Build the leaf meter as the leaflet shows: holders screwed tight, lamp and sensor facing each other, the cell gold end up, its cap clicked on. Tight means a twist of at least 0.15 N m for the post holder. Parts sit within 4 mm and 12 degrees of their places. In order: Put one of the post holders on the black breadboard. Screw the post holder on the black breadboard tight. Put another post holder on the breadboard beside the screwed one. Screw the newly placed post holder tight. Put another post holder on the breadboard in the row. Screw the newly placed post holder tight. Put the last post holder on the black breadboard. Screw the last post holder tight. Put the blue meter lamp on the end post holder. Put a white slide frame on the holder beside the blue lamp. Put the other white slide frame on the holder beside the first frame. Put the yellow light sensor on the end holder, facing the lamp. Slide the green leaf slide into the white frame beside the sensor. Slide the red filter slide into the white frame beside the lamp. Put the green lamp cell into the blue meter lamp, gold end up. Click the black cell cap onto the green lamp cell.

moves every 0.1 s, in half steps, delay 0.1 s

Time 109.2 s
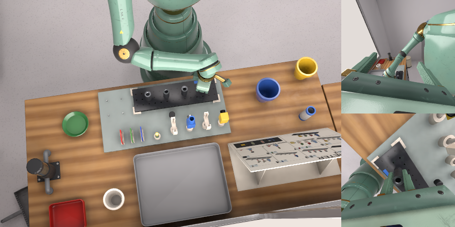C573 R535826380500600501475501403024e464767391 L577711421405507469475542587110e631749497

R499510502497482501500
R500512500500486500500
R500512500
R499510502500498500500
R499510502
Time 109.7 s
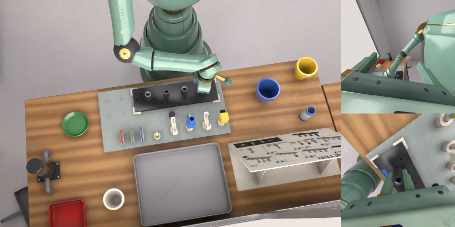C573 R535829380499600500485500401024e464767391 L577711421405507469475542587110e631749497

hold
hold
hold
R500504500500546500500e500510509
R498504499500590500500
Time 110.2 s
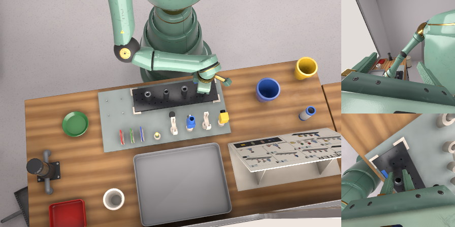C573 R535830380499600500471500404024e465768392 L576711421405507469475542587110e631749497

R498504499500606500500
R498504499500608500500
R498504499500608500500e501514516
R498504499500608500500
R498504499498610499500
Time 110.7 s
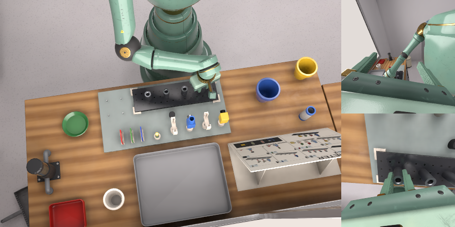C573 R535830380499600500407499463024e465771395 L577711421405507469475542587110e631749497

R498504499500610500500
R497504501500608500500
R497504501500608500500e504516520
R497504501500608500500
R497504501500608500500
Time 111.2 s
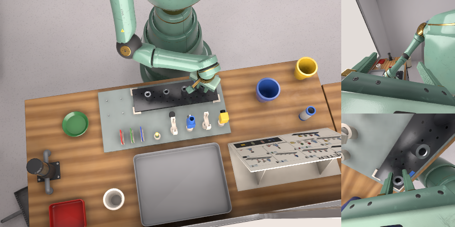C573 R535830380499600500427499569024e466775399 L577711421405507469475542587110e631749497

R497504501500608500500
R499504502500608500500
R499504502500608500500e510518527
R499504502500608500500
R499504502500608500500
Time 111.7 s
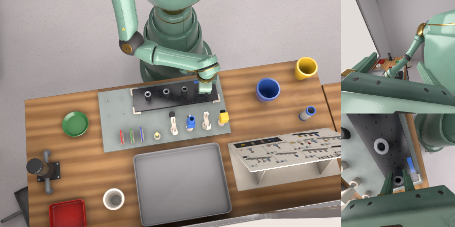C573 R535830380499600500511500599024e467777404 L576711421405507469475542587110e631749497

R498504499500608500500
R500504500500610500500
R500504500500610500500
R498504499500608500500
R498506499500608500500
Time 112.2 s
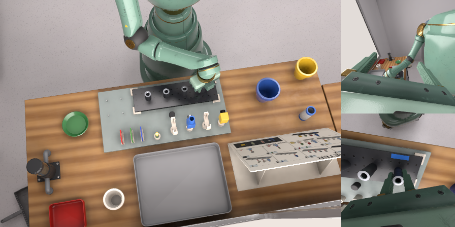C573 R535830380499600500594500533024e472782413 L576711421405507469475542587110e631749497

R498506499500608500500
R498506499500602500514
R498506499500564500513
hold
hold
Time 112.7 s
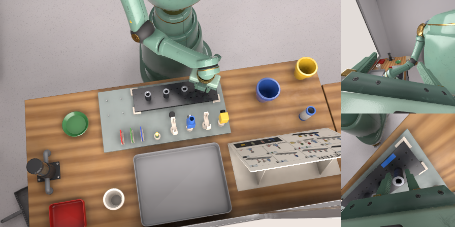C573 R535831380499600501594501465037e476785420 L577711421405507469475542587110e631749497

R499498502500492500500
R500496500500450500500
R501494498500406500500
R498496499500388500500
R497498501500384500500
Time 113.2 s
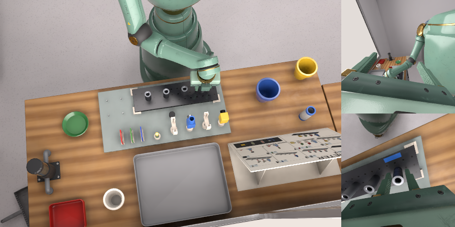C573 R535830380499600500597501524037e472783414 L577711421405507469475542587110e631749497

R500498500500384500500
R500500500502384501500
R500500500502384501500
R500498500501384498500
R499498502501384498500
